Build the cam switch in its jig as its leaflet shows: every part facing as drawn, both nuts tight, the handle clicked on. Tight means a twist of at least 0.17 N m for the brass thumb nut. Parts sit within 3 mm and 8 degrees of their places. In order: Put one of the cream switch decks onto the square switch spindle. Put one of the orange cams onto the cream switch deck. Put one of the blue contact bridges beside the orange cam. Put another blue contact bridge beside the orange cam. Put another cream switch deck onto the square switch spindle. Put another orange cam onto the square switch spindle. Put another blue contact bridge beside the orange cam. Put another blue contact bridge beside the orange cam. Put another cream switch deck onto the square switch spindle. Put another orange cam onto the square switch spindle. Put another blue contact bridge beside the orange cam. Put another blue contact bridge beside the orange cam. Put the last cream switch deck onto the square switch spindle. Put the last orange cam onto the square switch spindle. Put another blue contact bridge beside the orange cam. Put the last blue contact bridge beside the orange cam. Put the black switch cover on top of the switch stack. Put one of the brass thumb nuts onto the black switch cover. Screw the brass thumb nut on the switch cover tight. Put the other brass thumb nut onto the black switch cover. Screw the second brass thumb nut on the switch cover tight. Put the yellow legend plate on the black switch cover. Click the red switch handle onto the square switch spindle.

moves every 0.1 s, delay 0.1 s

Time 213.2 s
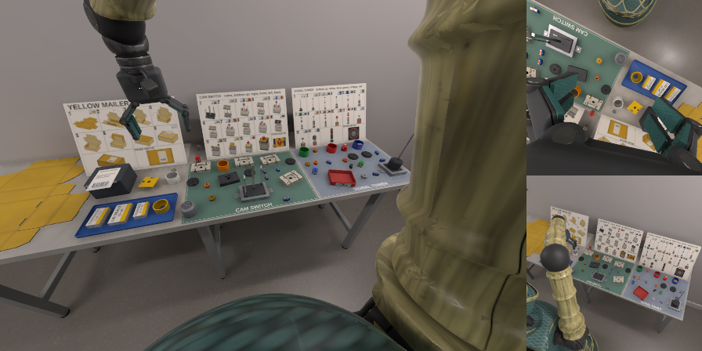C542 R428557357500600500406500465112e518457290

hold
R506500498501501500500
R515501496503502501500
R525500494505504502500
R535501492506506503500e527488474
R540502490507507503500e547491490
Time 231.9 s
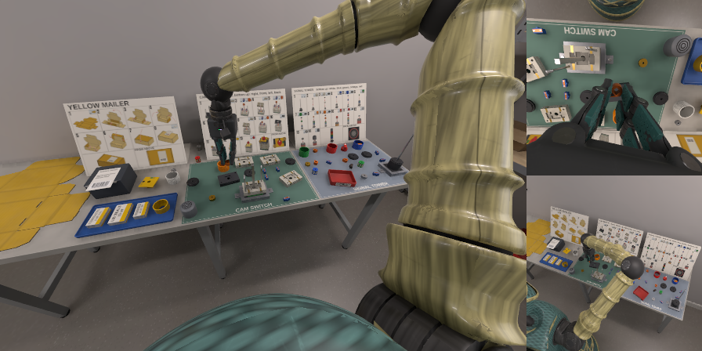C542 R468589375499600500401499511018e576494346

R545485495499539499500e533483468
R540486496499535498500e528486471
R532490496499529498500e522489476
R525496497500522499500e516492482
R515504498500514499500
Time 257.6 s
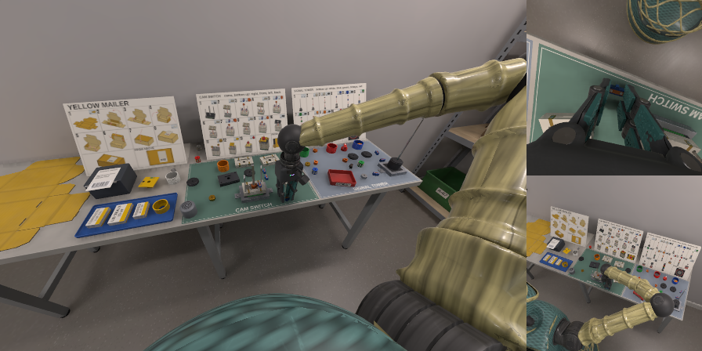C542 R517623361500600500404500470023e625519336

R499465500e508492488
R498455500500498500500e507491486
R493450501500492500500e501486488
R485449502500485500500e492483494
R475456503500474500500e482483504
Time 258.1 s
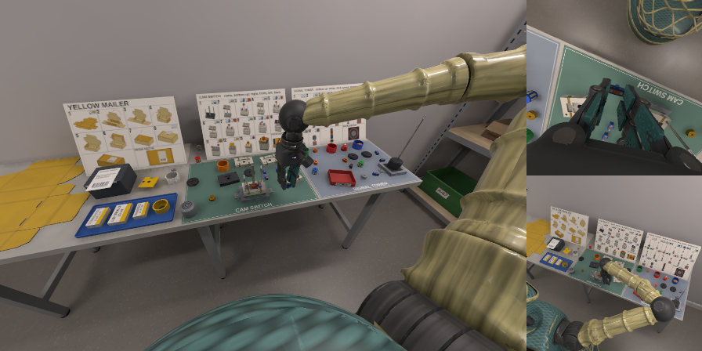C542 R516603362499600500406500465023e628515329

R467467503500465500500e474484512
R463477504500460500500e469488518
R461483504500457500500e468492521
R461485504500457501500e468495521
R463486504500459501500e470497520
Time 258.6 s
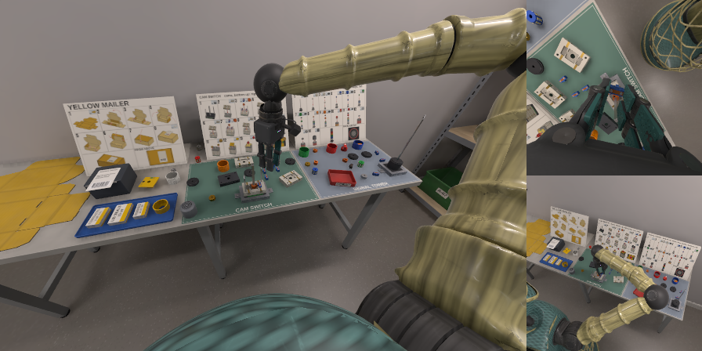C542 R499586363500600500447500415023e614507336

R466487503500462501500e472499518
R470490502500467501500e475501516
R476498502500474501500e480503514
R483508501500481501500e485505512
R490519501500489500500e491508511
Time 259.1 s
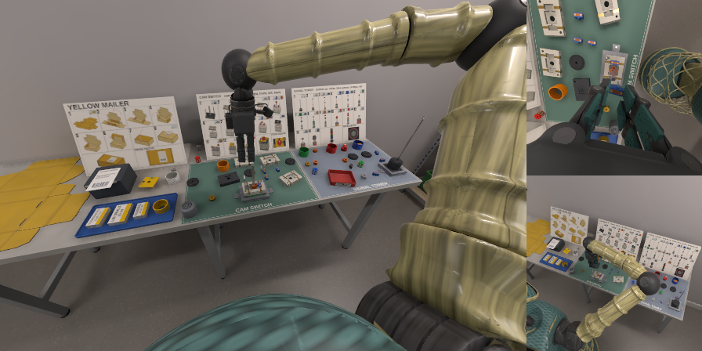C542 R482580365500600500511500401023e599506346

R496526500500495500500
R499524500
R500517499
R500508499
hold
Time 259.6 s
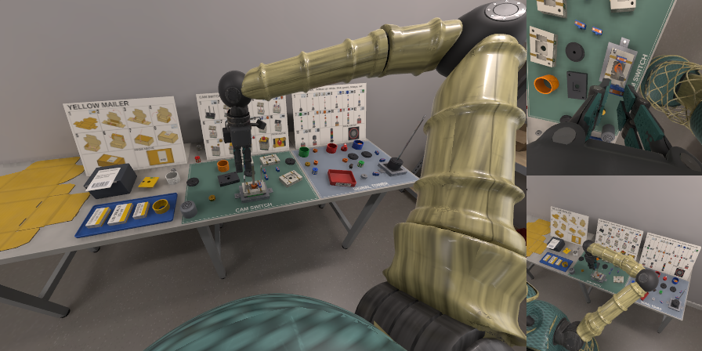C542 R479591365500600500522500402023e596509350

hold
hold
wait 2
R500507499
R500514499
R500518500e498507506
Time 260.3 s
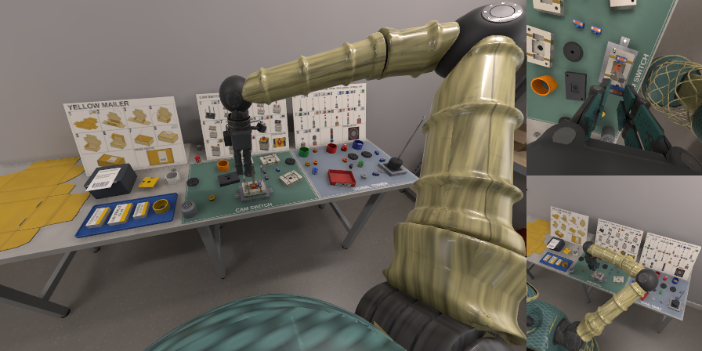C542 R479594365500600500522500402023e596510350

R499518500e498508506
R499518499e498507506
R500518499e498507505
R500518500e498506505
R500518499e497506505
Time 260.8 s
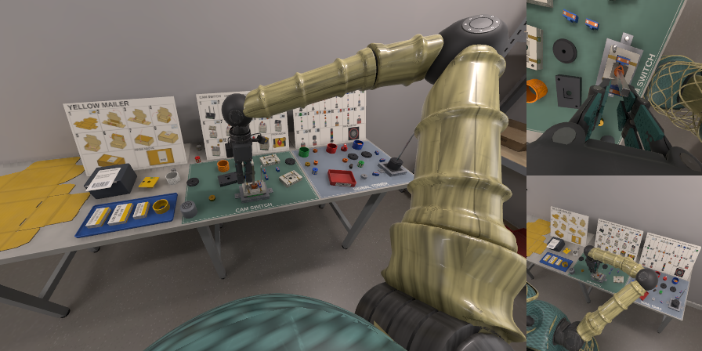C542 R479604365500600500522500402023e594514353

R500516499e498505505
R500513500e498505504
R500507500
hold
hold
